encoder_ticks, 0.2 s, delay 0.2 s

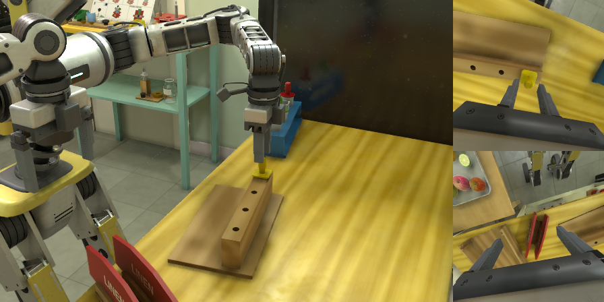R joints 113 62 -81 123 -64 108 -114, 321 -234 1111, 0 0 -100, 0 100 0, 110. L joints 103 39 -99 93 99 -88 62, 479 178 995, 1 0 -100, -16 99 0, 38. Torso joints 405. Base. Camera 903 -721 1497, -44 78 -45, 87 50 0
3330,2751,1130,3446,1319,3276,753,110,3217,2495,919,3109,3174,1046,2755,38,405,0,0,2048

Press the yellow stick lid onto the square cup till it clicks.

3330,2751,1130,3446,1319,3276,753,110,3178,2496,906,3113,3142,1081,2761,38,405,0,0,2048
